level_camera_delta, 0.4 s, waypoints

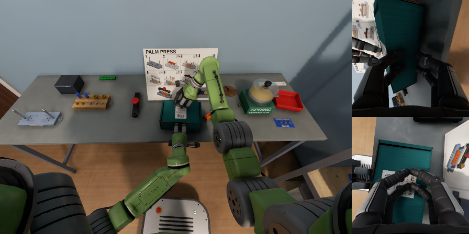R 15 581 498, -49 87 -5, -12 -1 99, 0, tips 18 -7 146, 18 6 146, -18 7 145, -18 -6 145. L 22 645 375, 5 50 87, -3 87 -50, 24, tips 18 20 147, 18 -20 146, -18 -20 147, -18 20 147. Base. Head 3 54. Camera 689, 0 81 58, 100 0 0

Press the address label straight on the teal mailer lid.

R499504472499500500501t500502498i500497498m500498500r500503499 L500500500500500500501t500500500i500500500m500500500r500500500 B500500500 E499500
